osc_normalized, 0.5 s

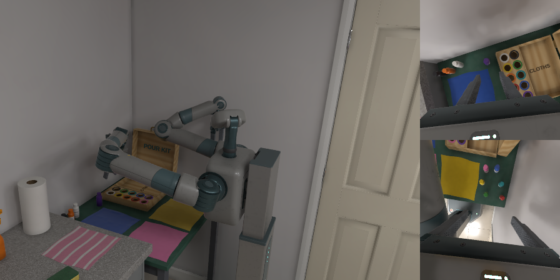R 242 -370 344, 0 0 -100, 0 -100 0, 128. L 718 -13 214, 32 -6 -95, -18 -98 0, 56. Base. Camera -364 1467 1073, 31 -89 -34, -93 -35 6

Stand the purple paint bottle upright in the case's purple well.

[0.000, 0.000, 0.000, 0.000, 0.000, 0.000, -1.00, 0.158, 0.036, -0.212, -0.014, -0.103, -0.045, 0.13, 0.000, 0.000, 0.000]
